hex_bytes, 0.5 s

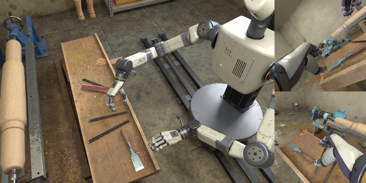R -129 949 719, 21 87 -44, -77 -13 -63, 60, tips 15 9 124, 21 84 126, 4 85 126, -13 85 122, -28 87 109. L 55 1047 532, -69 67 -28, 63 74 23, 49, tips 15 -15 125, 21 -79 126, 4 -79 126, -12 -80 121, -28 -81 109. Base. Camera 1159, -3 76 65, 100 4 0

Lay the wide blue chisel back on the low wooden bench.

80080080080080080061C8008008008008008008008008008008008008008008007FD7D97938008008007C7800800800800800800800800800800800800800800800800800800
